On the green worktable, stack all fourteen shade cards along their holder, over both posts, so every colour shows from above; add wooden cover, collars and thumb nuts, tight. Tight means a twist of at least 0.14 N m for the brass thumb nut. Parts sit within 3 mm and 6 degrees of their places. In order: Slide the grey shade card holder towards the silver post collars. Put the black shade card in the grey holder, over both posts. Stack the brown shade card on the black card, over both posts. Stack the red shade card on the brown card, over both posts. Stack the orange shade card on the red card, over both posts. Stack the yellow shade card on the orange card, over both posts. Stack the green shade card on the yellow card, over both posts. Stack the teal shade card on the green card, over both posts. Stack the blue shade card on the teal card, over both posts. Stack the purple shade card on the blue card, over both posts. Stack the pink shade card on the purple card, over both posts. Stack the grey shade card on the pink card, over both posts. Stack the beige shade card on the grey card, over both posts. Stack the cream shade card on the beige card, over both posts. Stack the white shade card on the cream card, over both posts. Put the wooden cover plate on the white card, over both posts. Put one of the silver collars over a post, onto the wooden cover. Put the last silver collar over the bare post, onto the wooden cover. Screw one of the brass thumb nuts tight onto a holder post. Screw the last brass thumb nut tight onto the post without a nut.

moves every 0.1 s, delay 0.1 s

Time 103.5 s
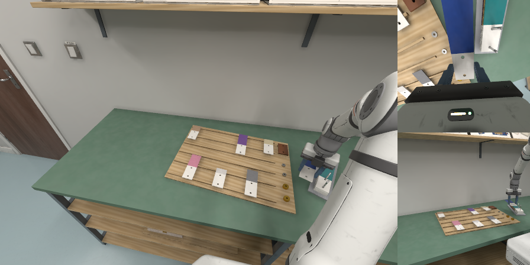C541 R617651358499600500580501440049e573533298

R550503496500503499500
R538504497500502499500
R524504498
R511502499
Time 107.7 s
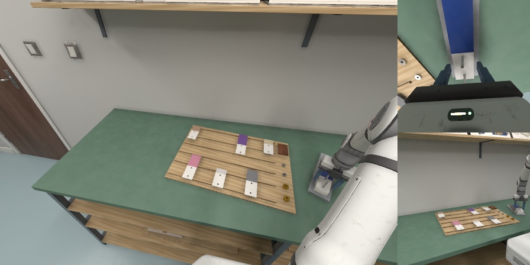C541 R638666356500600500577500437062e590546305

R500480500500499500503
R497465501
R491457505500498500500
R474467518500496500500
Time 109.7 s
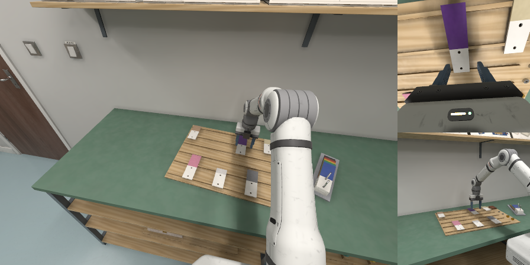C541 R559665412500600500595500469065e552556332

R497502502
hold
hold
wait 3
R501505499
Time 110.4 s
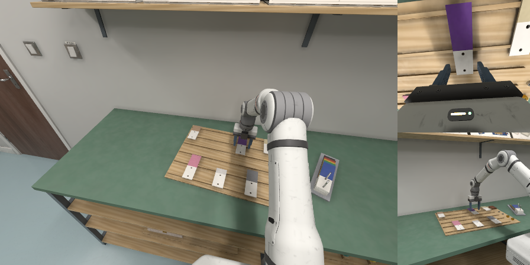C541 R558666413500600500595500470065e550558334

R501511499500500500493
R500514500
R500513500
R500508500
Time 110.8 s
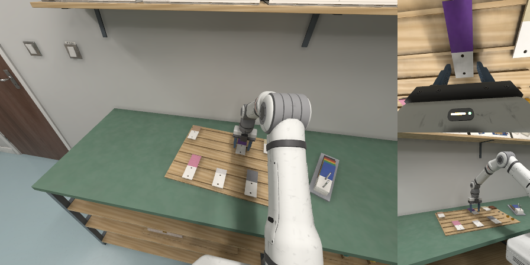C541 R558671413500600500595500470058e551560335

hold
hold
R500499500500500500480
hold
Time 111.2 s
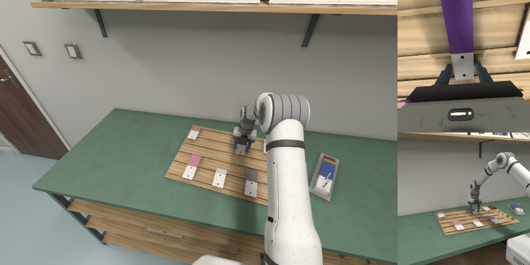C541 R558672413500600500595500470054e551561336

hold
hold
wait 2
R500491499
R500480499
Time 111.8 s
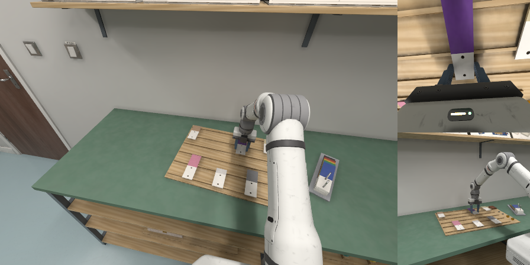C541 R558672413500600499595500470049e551561336

R502464498501502500500
R506453495500503500500
R521456484500505500500
R537469474500506500500
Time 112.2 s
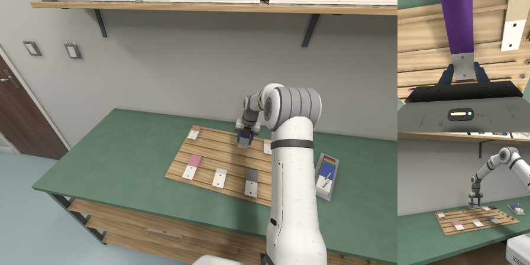C541 R560656412500600500594500467049e551554330

R548485466500507501500
R551495464499507500500
R552500463499507500500
R552501463500507499500
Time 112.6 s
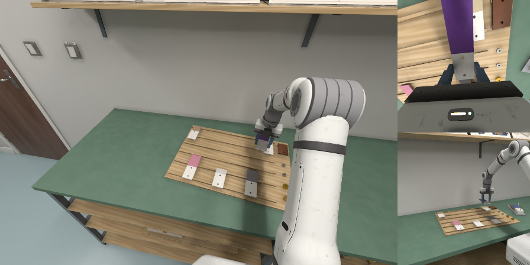C541 R580650397500600500590500457049e559544320

R553501462500507499500
R553500462499507500500
R552500463499507500500
R552501463500507499500
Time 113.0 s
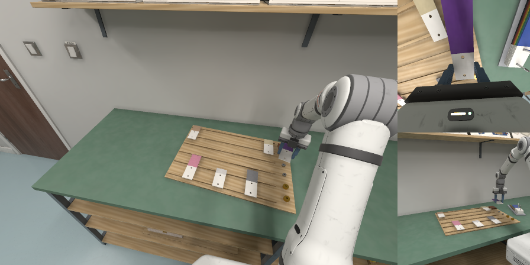C541 R603650381499600500585501448049e569540311

R552501463500506499500
R552500463500506500500
R549502466500505500500
R543503469499504499500
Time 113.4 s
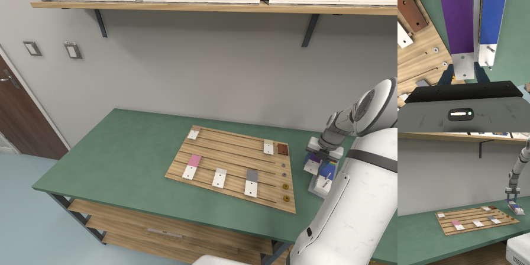C541 R626651365499600501580501440049e578539304

R532503477499503499500
R521503486
R510502493
R503501498
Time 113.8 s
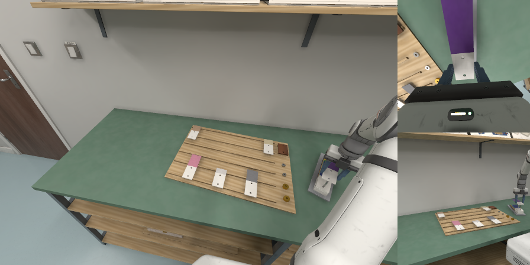C541 R638652357500600500578500437049e585540300

hold
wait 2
R499501500500501500500
R499503500
R500505500
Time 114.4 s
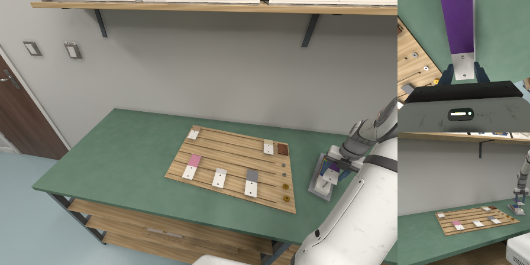C541 R638653356500600500578500437049e586540300

R500505500
R500505500
R500504500
R500504500
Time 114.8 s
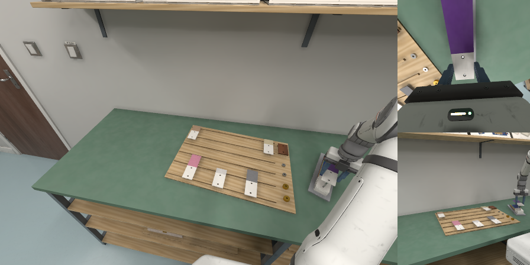C541 R638655357500600500577500437049e586541301

R500505499
R500505499
R500505500
R500504500
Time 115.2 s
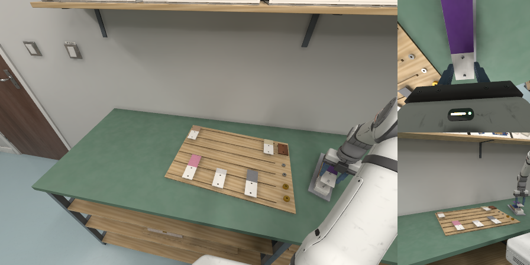C541 R638657356500600500577500437049e587542301

R500503500
R500502500
hold
hold
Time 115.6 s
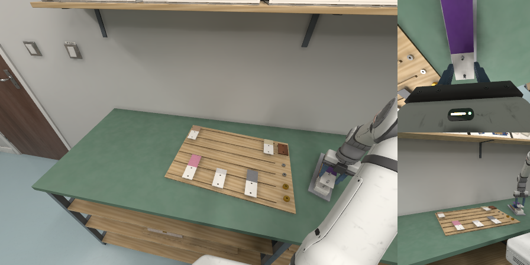C541 R638658356500600500577500437049e587542302

hold
R500503500
R500507500
R500512500
R500514500
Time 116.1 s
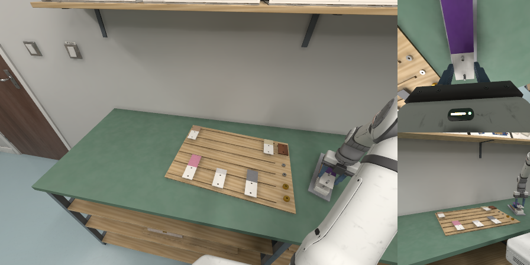C541 R638660356500600500577500437049e588543302

R500513500
R500510500
hold
hold
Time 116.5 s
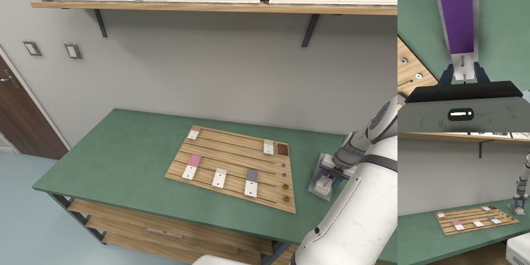C541 R638666356500600500577500437049e590545304

hold
R500500500500500500514
R500500500500500500513
hold
hold
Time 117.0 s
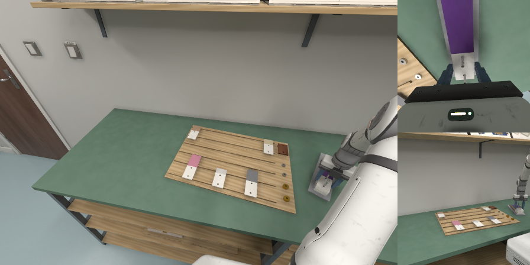C541 R638666356500600500577500437057e590545305

hold
hold
R500491499
R500481499
R496466500501500500503
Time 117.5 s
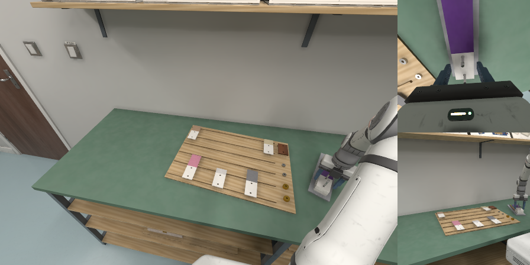C541 R638665356500600500577500437062e589545304

R489458501500499500500
R469468504500497500500
R449486507500496500500
R439498508500496500500
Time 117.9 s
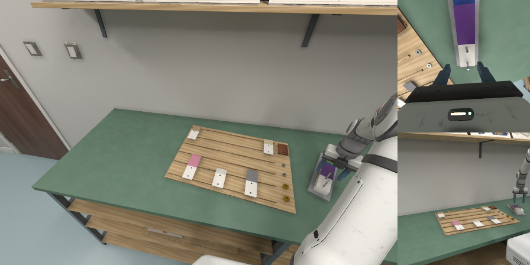C541 R632650357500600500579500438065e581537299

R437502507500496500500
R437503507500496501500
R438503508500496501500
R438503508500496501500
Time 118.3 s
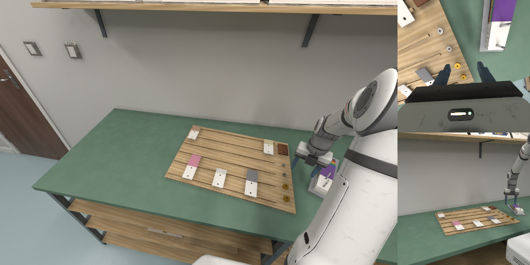C541 R605650361501600500582500443065e568532298

R437503508500495501500
R437503508500495501500
R437503508500495500500
R438503508500495500500
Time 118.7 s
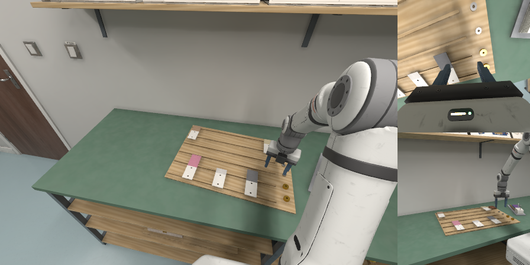C541 R579651364500600500586500449065e557529298

R438503508500495501500
R438503508500495501500
R437503509500495501500
R437503509500495501500
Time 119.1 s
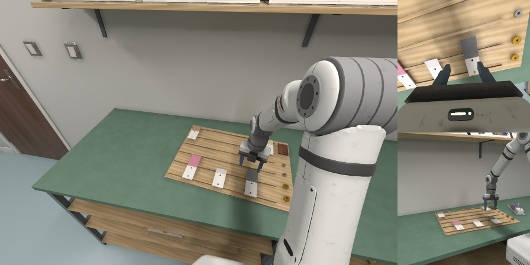C541 R552653367501600500589499455065e546529299

R437503509500495501500
R438503509500495501500
R437504509500496501500
R438508509500496501500
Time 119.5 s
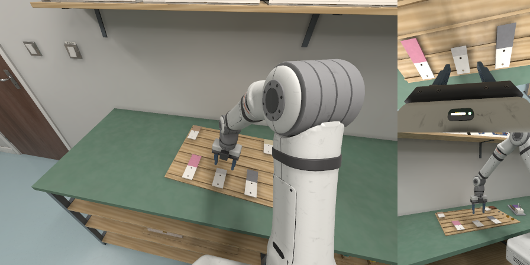C541 R525654371501600500593499462065e535531303

R440513509500496501500
R445520508500496501500
R452524507500497501500
R465521505
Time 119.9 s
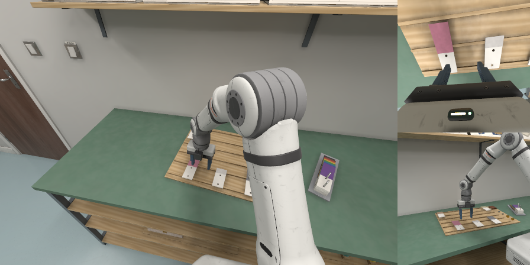C541 R499659374501600500595499468065e523537309

R479515504500499501500
R491508502
hold
R500500500
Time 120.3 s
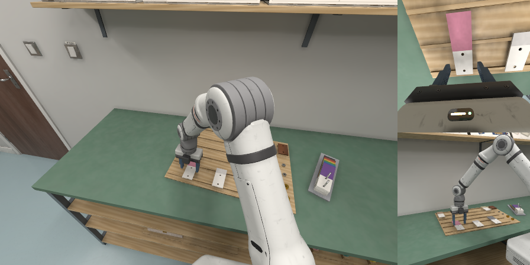C541 R489666376500600500595500469065e517542314

hold
hold
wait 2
R500505500
R500511500500500499493
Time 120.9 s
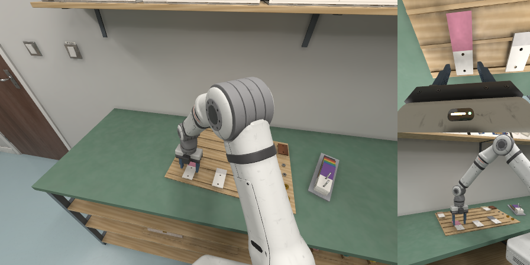C541 R489666376500600500595500469065e517542314

R500514500
R500512500
R500507499
R500503499
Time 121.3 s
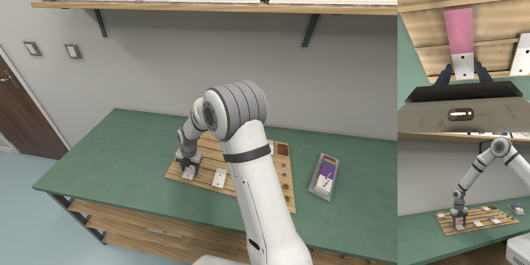C541 R489672376501600500595499469058e515545316

hold
R500500500500500500480
hold
hold
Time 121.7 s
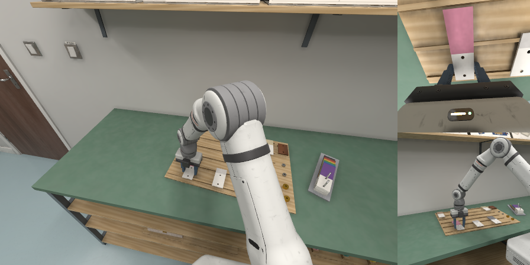C541 R489672376501600500595499469049e515545317

hold
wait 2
R500491500
R500480500
R502465499
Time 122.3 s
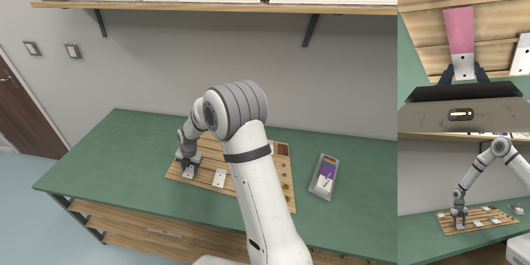C541 R489670376500600500595499469049e516545316

R508455498500502500500
R525458496500503500500
R544469494500504500500
R556484493500504500500
